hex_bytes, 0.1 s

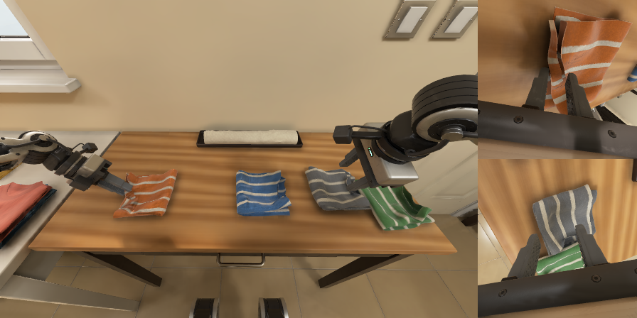R 256 303 245, 1 96 29, 0 -29 96, 49. L -348 429 290, 58 81 0, 81 -58 0, 24. Base. Head 0 46. Camera 1259, 0 72 70, 100 0 0

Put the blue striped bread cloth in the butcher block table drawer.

8008008008008008008EA8017B07CE800800800C76800800800800800
